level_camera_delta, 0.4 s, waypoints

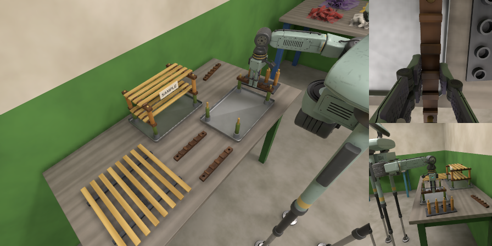R 318 680 912, 0 100 0, 68 0 74, 23. Base. Camera 1552, -7 73 68, 100 10 0

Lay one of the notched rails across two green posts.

R500502500501500500510 B500500500
